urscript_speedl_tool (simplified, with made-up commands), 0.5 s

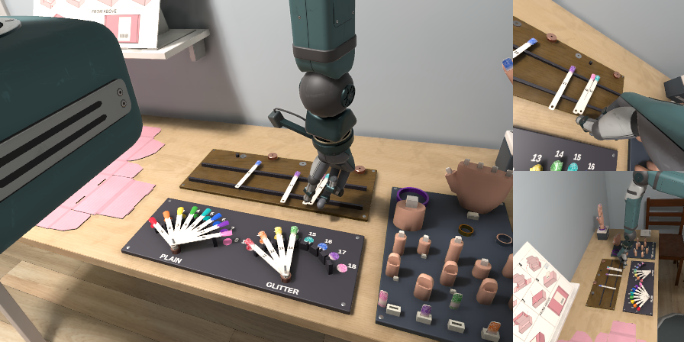R 87 430 503, -28 92 -29, 64 40 66, 0, tips 50 45 118, 20 45 120, 5 40 63. Base. Camera 1273, -5 56 83, 100 9 0

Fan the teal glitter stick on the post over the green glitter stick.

speedl(in_tool([0.001, 0.009, 0.019, 0.00, 0.00, 0.00]), a=5)
rq_move(255)
set_thumb([0.000, 0.000, 0.000])
set_index([0.000, 0.000, 0.000])
set_middle([0.000, 0.000, 0.000])
set_base([0.000, 0.000, 0.000])
